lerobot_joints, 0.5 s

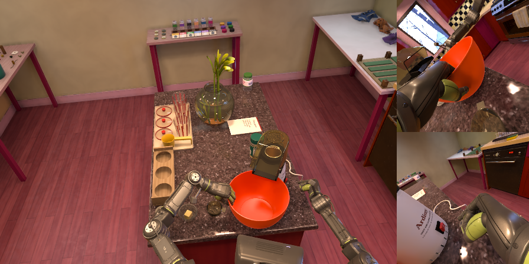R joints 61 30 -62 69 29 -34 107, 739 -140 987, 49 68 -54, 81 -59 -1, 0, tips 21 44 80, 17 48 125, 6 44 75, -10 40 66, -23 39 60. L joints 64 47 -56 75 124 -75 -76, 530 186 1013, 8 -37 -92, 4 93 -37, 0, tips 16 -41 123, 20 -56 123, 3 -51 125, -12 -50 120, -27 -51 109. Torso joints 451. Base. Camera -341 28 2267, 71 23 -66, 24 -97 -7
{"right_j1.pos": 61.0, "right_j2.pos": 29.6, "right_j3.pos": -61.5, "right_j4.pos": 68.8, "right_j5.pos": 28.8, "right_j6.pos": -34.1, "right_j7.pos": 106.9, "right_grip.pos": 0, "right_thumb_x.pos": 20.9, "right_thumb_y.pos": 43.8, "right_thumb_z.pos": 80.3, "right_index_x.pos": 17.2, "right_index_y.pos": 47.8, "right_index_z.pos": 124.5, "right_middle_x.pos": 5.8, "right_middle_y.pos": 43.5, "right_middle_z.pos": 74.6, "right_ring_x.pos": -10.4, "right_ring_y.pos": 40.4, "right_ring_z.pos": 65.8, "right_little_x.pos": -22.6, "right_little_y.pos": 39.1, "right_little_z.pos": 60.1, "left_j1.pos": 64.0, "left_j2.pos": 47.0, "left_j3.pos": -55.6, "left_j4.pos": 74.6, "left_j5.pos": 123.6, "left_j6.pos": -75.0, "left_j7.pos": -76.2, "left_grip.pos": 0, "left_thumb_x.pos": 16.1, "left_thumb_y.pos": -40.7, "left_thumb_z.pos": 123.3, "left_index_x.pos": 19.8, "left_index_y.pos": -56.0, "left_index_z.pos": 123.5, "left_middle_x.pos": 3.1, "left_middle_y.pos": -51.5, "left_middle_z.pos": 125.0, "left_ring_x.pos": -12.3, "left_ring_y.pos": -50.1, "left_ring_z.pos": 120.3, "left_little_x.pos": -27.2, "left_little_y.pos": -51.2, "left_little_z.pos": 108.6, "t1.pos": 451.3, "forward.pos": 0.0, "left.pos": 0.0, "turn_left.pos": 0.0}

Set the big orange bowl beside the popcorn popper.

{"right_j1.pos": 61.0, "right_j2.pos": 29.6, "right_j3.pos": -61.5, "right_j4.pos": 68.8, "right_j5.pos": 28.8, "right_j6.pos": -34.1, "right_j7.pos": 106.9, "right_grip.pos": 0, "right_thumb_x.pos": 20.9, "right_thumb_y.pos": 43.7, "right_thumb_z.pos": 80.0, "right_index_x.pos": 17.1, "right_index_y.pos": 47.9, "right_index_z.pos": 124.8, "right_middle_x.pos": 5.8, "right_middle_y.pos": 43.4, "right_middle_z.pos": 74.7, "right_ring_x.pos": -10.4, "right_ring_y.pos": 40.4, "right_ring_z.pos": 65.7, "right_little_x.pos": -22.2, "right_little_y.pos": 38.6, "right_little_z.pos": 60.7, "left_j1.pos": 63.8, "left_j2.pos": 47.0, "left_j3.pos": -55.5, "left_j4.pos": 74.5, "left_j5.pos": 123.8, "left_j6.pos": -74.9, "left_j7.pos": -76.4, "left_grip.pos": 41, "left_thumb_x.pos": 14.4, "left_thumb_y.pos": -20.5, "left_thumb_z.pos": 123.4, "left_index_x.pos": 21.1, "left_index_y.pos": -82.6, "left_index_z.pos": 124.5, "left_middle_x.pos": 2.2, "left_middle_y.pos": -70.4, "left_middle_z.pos": 125.0, "left_ring_x.pos": -13.5, "left_ring_y.pos": -70.2, "left_ring_z.pos": 121.1, "left_little_x.pos": -27.6, "left_little_y.pos": -72.3, "left_little_z.pos": 109.6, "t1.pos": 451.3, "forward.pos": 0.2, "left.pos": -0.1, "turn_left.pos": 0.0}
